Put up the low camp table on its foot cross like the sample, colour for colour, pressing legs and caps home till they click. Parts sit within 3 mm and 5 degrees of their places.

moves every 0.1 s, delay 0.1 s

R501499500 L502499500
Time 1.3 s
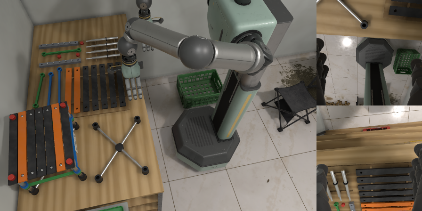C558 R483739512500600500519500402126t500425645i523574647m500574647r477574647e505642578 L470725423500600500480500598126t500576645i523426647m500426647r477426647e528632380

R499498497500496500500t500503500i500496500m500496500r500496500 L506504497t500496500i500504500m500504500r500504500
R496496492500489500500t500507500i500493500m500493500r500493500 L514511493t500492500i500508500m500508500r500508500
R490494482500480500500t500510500i500490500m500490500r500490500 L524524488t500490500i500510500m500510500r500510500
R481493472500470500500t500511500i500490500m500490500r500490500 L533537485t500489500i500510500m500510500r500510500
R474495467500464500500t500509499i500490499m500490499r500490499e485490461 L537545484t500491500i500510500m500510500r500510500
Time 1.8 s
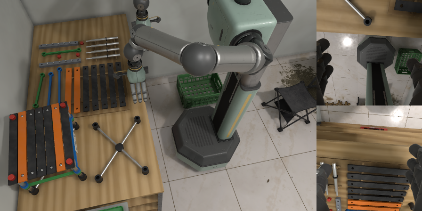C558 R478737505500600500546500411112t500434646i523563647m500563647r477563647e501640571 L479735419500600500480500598112t500566645i523437647m500437647r477437647e530636372

R469497466500462501500t500507499i500489499m500489499r500489499 L538548484t500492500i500511500m500511500r500511500
R466500471500462501500t500506500i500489500m500489500r500489500 L538548485t500494500i500511500m500511500r500511500
R465504477500462500500t500506500i500489500m500489500r500489500 L538548486t500494500i500511500m500511500r500511500
R466507485500463500500t500507500i500489500m500489500r500489500 L537546487t500494500i500511500m500511500r500511500e506533477
R467509491500463501500t500508500i500489500m500489500r500489500 L537546488t500493499i500511500m500511500r500511500e508543475
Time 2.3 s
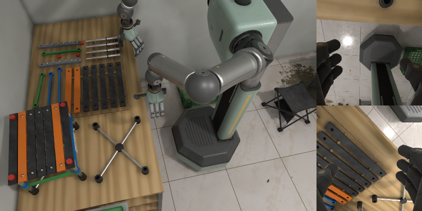C558 R459738490501600500593499463086t500443645i523547647m500547647r477547647e494638551 L499762411500600500481500598087t500556646i523452647m500452647r477452647e534651358

R467511498499463501500t500509500i500495500m500495500r500495500e491512480 L537546487t500492499i500511500m500511500r500511500e511547475
R467514503499463500500t500510500i500495500m500495500r500495500e488521487 L537547487t500491500i500512500m500512500r500512500e516550476
R467518510500463501500t500510500e488524490 L537546488t500490500i500512500m500512500r500512500
R467521516500462501500t500499500i500499500m500499500r500499500e490523492 L538547487t500490500i500512500m500512500r500512500e519542482
R469523523500462501500t500510499i500493499m500493499r500493499e491526496 L537546488500500501500t500490500i500512500m500512500r500512500e525541484
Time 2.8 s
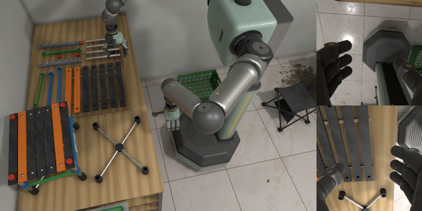C558 R440747493501600500595499531068t500454645i523540646m500540646r477540646e489647544 L518787403500600500481500598059t500545645i523469647m500469647r477469647e542676347

R470525529500462500500t500499499i500499500m500499500r500499500e491529499 L539547488t500490500i500506500m500506500r500506500e529542484
R471528535500462500500t500504499e492531502 L539547488t500489500i500505500m500505500r500505500e530538487
R473530539500462500500t500504500i500500501m500500501r500500501e493531503 L538547488t500488500e532535488
R476531543500463501500t500503500i500502500m500502500r500502500e495533505 L537546488t500488500e533531490
R478532546500464501500e496534504 L538546487t500495499i500504499m500504499r500504499e531527493
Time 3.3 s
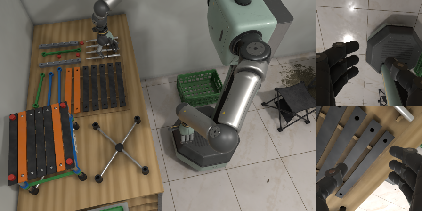C558 R424763511501600500552499585062t500458645i523538647m500538647r477538647e486663546 L539814396500600500481500598036t500531645i523477647m500477647r477477647e559696340

R481533545500465500500e497535501 L538545488t500485495i500509497m500509497r500509497e531525495
R483534546500465500500e497536497 L539546488t500497500i500499500m500499500r500499500e528524498
R487531540500467500500e498531495 L539546487t500495499i500501500m500501500r500501500e521520501
R492525529500472501500e499523493 L538545487t500502501i500495501m500495501r500495501e513519503
R497517516500480501500e498515494 L538545489t500502501
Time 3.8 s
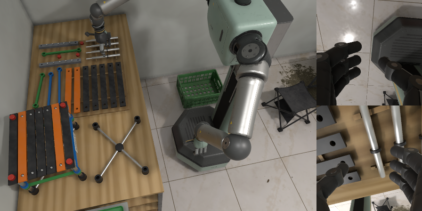C558 R415780533501600500494500600064t500458645i523540646m500540646r477540646e485679546 L560839389500600499481501598026t500523644i523480646m500480646r477480646e571709339

R500510507500488500500e498509492 L539545489
R500504502500494500500 L536540490
L529533492
L520523494
R502500501 L513514497
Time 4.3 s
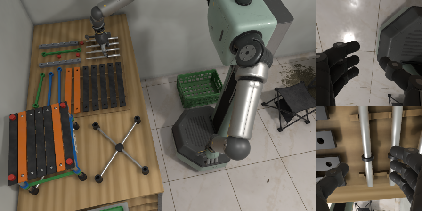C558 R415783534501600500482500598064t500458645i523540646m500540646r477540646e484681545 L576859383500600500481500598030t500525645i523477646m500477646r477477646e575720344

R502500501 L507507499
hold
L501500500
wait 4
R503498501 L501499501
hold
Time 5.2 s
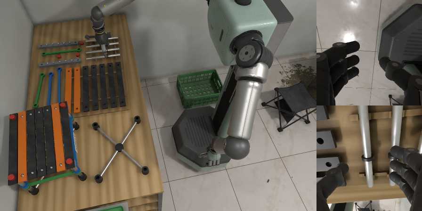C558 R415783534501600500483500598064t500458645i523540646m500540646r477540646e485681545 L578861383500600500481500598030t500525645i523477646m500477646r477477646e575722345

hold
R502499501
hold
R501502500t500502500i500498500m500498500r500498500
R500514498499500501500t500506500i500494500m500494500r500494500
R499525497t500509500i500491500m500491500r500491500
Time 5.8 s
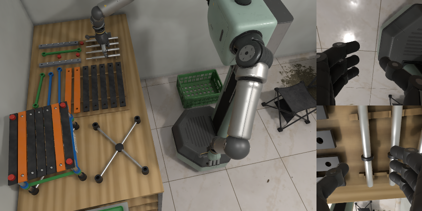C558 R415785534500600499483501598061t500460645i523538646m500538646r477538646e485683545 L578861383500600500481500598030t500525645i523477646m500477646r477477646e575722345

R500526499t500511500i500489500m500489500r500489500
R501517499t500512500i500488500m500488500r500488500
R502510501t500512500i500488500m500488500r500488500
R502505501t500512500i500488500m500488500r500488500
Rt500512500i500488500m500488500r500488500
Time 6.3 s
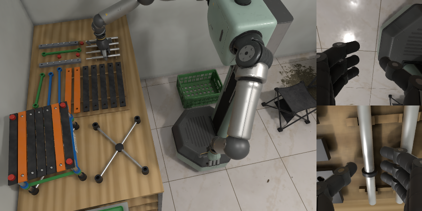C558 R414795533500600499483501599029t500475645i523522647m500522647r477522647e485691540 L578861383500600500481500598030t500525645i523477646m500477646r477477646e575722345

Rt500512500i500489500m500489500r500489500
Rt500505498i500498499m500498499r500498499
Rt500517493i500491497m500491497r500491497
Rt500526486i500486494m500486494r500486494
Rt500530483i500483493m500483493r500483493
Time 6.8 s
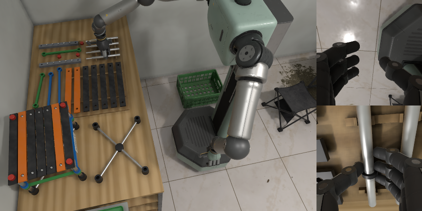C558 R414795533500600499483501599011t500485643i523513646m500513646r477513646e485691540 L578861383500600500481500598030t500525645i523477646m500477646r477477646e575722345

R502499501t500526486
Rt500523489i500486495m500487495r500487495
hold
hold
R502488501
R502475501
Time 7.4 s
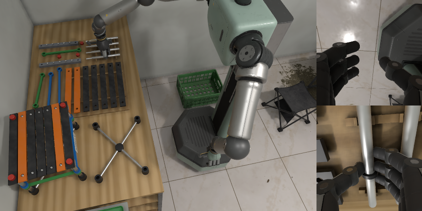C558 R414795533500600499483501599010t500486643i523513646m500513646r477513646e485689541 L578861383500600500481500598030t500525645i523477646m500477646r477477646e575722345

R502459501499500503500t500524487i500485494m500485494r500485494
R504447502499500506500t500522488i500486494m500486494r500486494
R504441505499501510500t500524488i500485494m500485494r500485494e512459551
R504441506499501515500t500522489i500486494m500486495r500486495e520467558
R504449507499501519500t500525486i500484493m500484493r500484493
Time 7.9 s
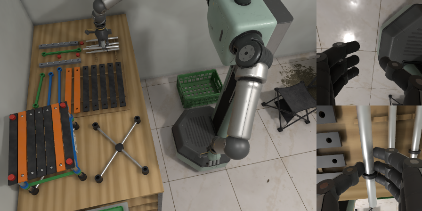C558 R414769535488599499484499599010t500486643i523513646m500513646r477513646e490668566 L578861383500600500481500598030t500525645i523477646m500477646r477477646e575722345

R503457507498501522500t500528484i500482492m500482492r500482492
R501468505497501523500t500531481i500481491m500481491r500481491 L500499500
R498477501497501524500
R496485498497502524500
R494490496497502523500t500530482
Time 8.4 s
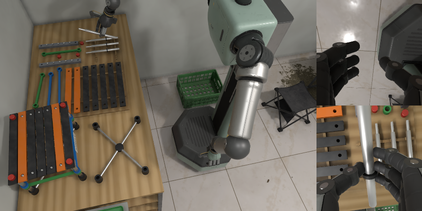C558 R413750537448585496487497599009t500486643i523513646m500513646r477513646e505665590 L578861383500600500481500598030t500525645i523477646m500477646r477477646e575722345

R494494495498501520500
R494496495499501516500
R496498496499501511500t500528484i500482492m500482492r500482492
R498499497499500507500t500523488i500485494m500485494r500485494
Rt500521490i500487494m500487494r500486494
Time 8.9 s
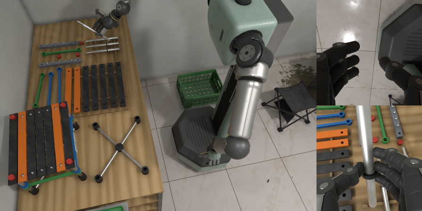C558 R409747535425566495491497600009t500486643i523513646m500513646r477513646e509670594 L578861383500600500481500598030t500525645i523477646m500477646r477477646e575722345

hold
R501499500
hold
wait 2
R501499499
hold
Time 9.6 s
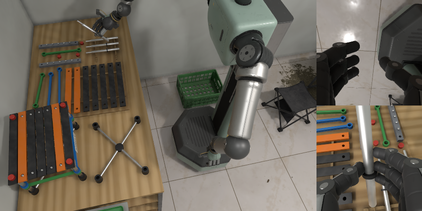C558 R409747535424565495490497599010t500485644i523513646m500513646r477513646e509670594 L578861383500600500481500598030t500525645i523477646m500477646r477477646e575722345

hold
hold
B500500502
B500499509
B500499520
B500498531
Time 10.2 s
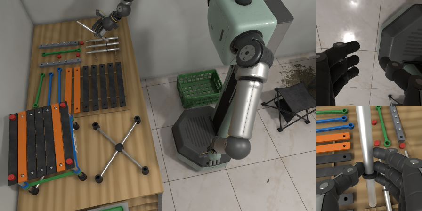C558 R408747531424565493488497599010t500485644i523513646m500513646r477513646e506670592 L580861383500600500479500598030t500525645i523477646m500477646r477477646e579722345

B500497540
B500496548
B500496557
B500496564
B500496571
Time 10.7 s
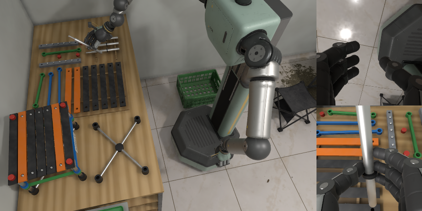C558 R401747499426565480471497596010t500485644i523513646m500513646r477513646e485670574 L596861383500600500463500593030t500525645i523477646m500477646r477477646e604722345

R501498499 B500495575
B500495576
B500494580
B500494581
B500495579
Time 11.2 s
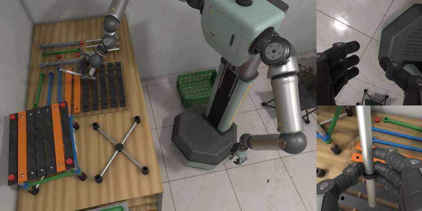C558 R403747444435565460445497584010t500485644i523513646m500513646r477513646e462670540 L623861389500600500438500578030t500525645i523477646m500477646r477477646e642722355

B500495577
B500495573
R501499501 B500495569
B500496563
B500496555
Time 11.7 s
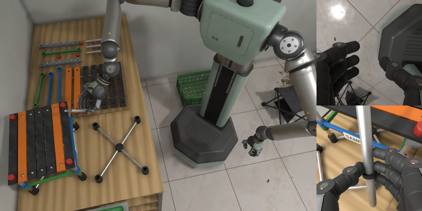C558 R419747394449565444424497565010t500485644i523513646m500513646r477513646e450670503 L646861401500600500419500558030t500525645i523477646m500477646r477477646e672722373

B500497546
B500498536
B500498528
B500499517
hold
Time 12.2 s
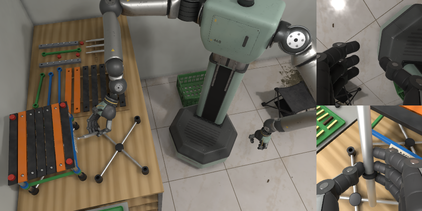C558 R433747370457565437416497554010t500485644i523513646m500513646r477513646e448670485 L657861410500600500411500546030t500525645i523477646m500477646r477477646e685722385

hold
hold
hold
hold
R501499497496500502500
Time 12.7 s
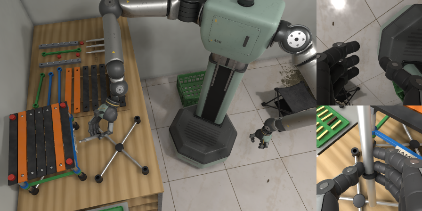C558 R434747369458565437415497553010t500485644i523513646m500513646r477513646e448670485 L657861411500600500411500545030t500525645i523477646m500477646r477477646e685722385

R501501492492500505500
R501504484486501508500
R502507477482501511500
R502511471480501512500t500524488i500484493m500484493r500484493
R500515468480501512500t500527485i500482492m500482492r500482492
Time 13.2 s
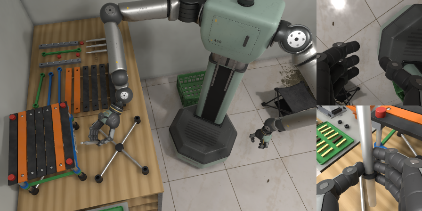C558 R434750359449539424417498555010t500486644i523513646m500513646r477513646e449678478 L657861411500600499411500545030t500525645i523477646m500477646r477477646e685722385

R498522464480501512500t500530482i500480490m500481491r500480490
R497527463480501512500
R497528468483500510500i500481491
R496524477487499508500r500481491
R497518487492499505500
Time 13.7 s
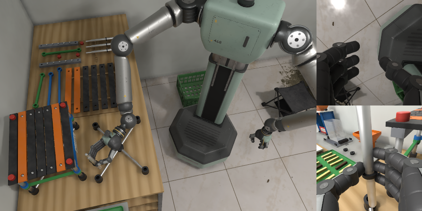C558 R432763341444505418417500556009t500486643i523513646m500513646r477513646e462701453 L657861410500600500411500545030t500525645i523477646m500477646r477477646e685722385

R498510494495500503500
R499504498t500528484i500482491r500482491
Rt500523488i500485493m500485493r500485493
Rt500520490i500486494m500486494r500486494
hold
R499499500t500521490
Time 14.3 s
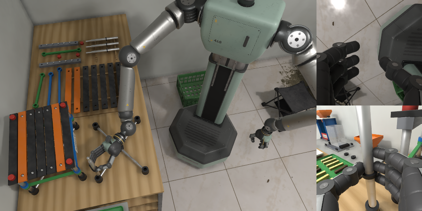C558 R431766339444500417417501556010t500485644i523513646m500513646r477513646e467707450 L657861411500600500411500545030t500525645i523477646m500477646r477477646e685722385

R497502496500500499500
R495505493500499498500
R496506495
R499506499
R501505501
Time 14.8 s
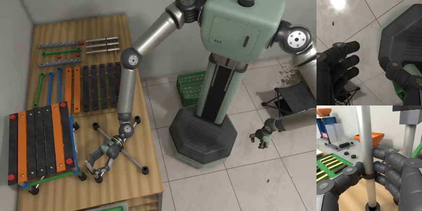C558 R430770336444501417417502556010t500485644i523513646m500513646r477513646e469710448 L657861411500600500411500545030t500525645i523477646m500477646r477477646e685722385

R500504501
R501506501
R501507501
hold
hold
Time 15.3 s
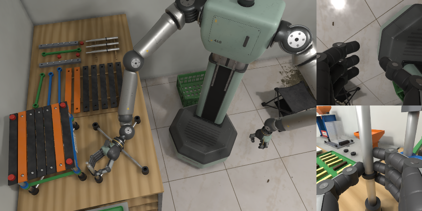C558 R430773336444501417417502556010t500485644i523513646m500513646r477513646e471713448 L657861411500600500411500545030t500525645i523477646m500477646r477477646e685722385

hold
R500499502
hold
R500499502
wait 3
R500506502
R500513502499500501500
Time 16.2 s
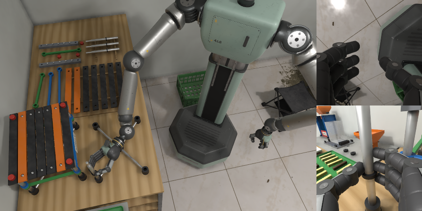C558 R429773336444501417417502556010t500485644i523513646m500513646r477513646e472714448 L657861411500600500411500545030t500525645i523477646m500477646r477477646e685722385

R501516502
R501514501
R500512501
R501515502t500525488i500484493m500484493r500484493
R501519502t500528485i500482491m500482492r500482492
